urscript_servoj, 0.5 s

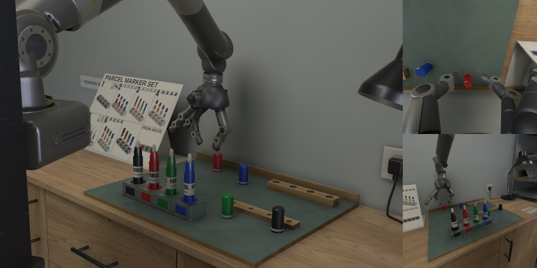R joints 17 58 5 69 -17 62 -96, 733 -148 119, 2 6 -100, 42 90 7, 45, tips 0 -35 176, 30 125 157, 0 33 178, -30 125 157. Torso joints 862. Base. Camera -653 -564 480, 93 29 -23, 31 -95 2
servoj([0.2918, 1.0133, 0.0851, 1.2031, -0.2972, 1.0794, -1.6674])
rq_move(180)
set_thumb([0.000, -0.035, 0.176])
set_index([0.030, 0.125, 0.157])
set_middle([0.000, 0.033, 0.178])
set_ring([-0.030, 0.125, 0.157])
set_torso([0.862])
set_base([0.000, 0.000, 0.0000])

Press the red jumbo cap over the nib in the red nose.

servoj([0.2842, 1.1825, 0.0710, 0.9185, -0.3393, 1.2080, -1.7200])
rq_move(179)
set_thumb([0.000, -0.036, 0.175])
set_index([0.030, 0.125, 0.156])
set_middle([0.000, 0.034, 0.178])
set_ring([-0.030, 0.124, 0.157])
